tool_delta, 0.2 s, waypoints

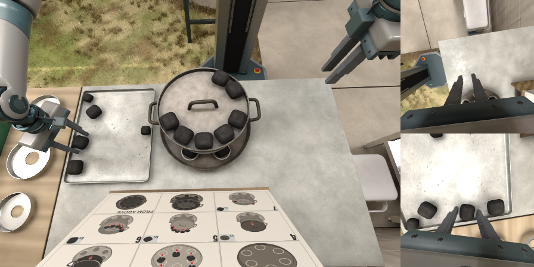R -433 600 195, 0 100 0, -30 0 -95, 55. L 313 400 304, 0 100 0, 2 0 -100, 27. Camera 1426, -3 94 34, 100 3 0

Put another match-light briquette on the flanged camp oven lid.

R501500501500500500489 L500500500
